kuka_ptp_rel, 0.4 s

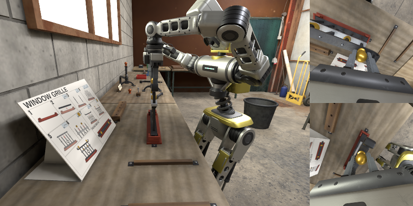R joints 123 48 -96 113 -63 99 -45, 364 -180 278, 1 0 -100, -93 -36 0, 30. L joints 127 17 -110 83 -55 87 47, 451 53 277, 0 0 -100, 20 98 0, 29. Torso joints 416. Base. Camera 729 725 408, -37 -88 -30, -92 38 1

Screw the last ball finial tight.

R: PTP_REL {A1 4.55, A2 -0.43, A3 -5.82, A4 0.32, A5 1.68, A6 -3.23, A7 45.23}
R: GRIP(0.0)
L: PTP_REL {A1 -4.90, A2 1.31, A3 6.71, A4 -0.03, A5 -5.30, A6 3.87, A7 -44.34}
L: GRIP(0.0)
SET_torso({t1 1.9})
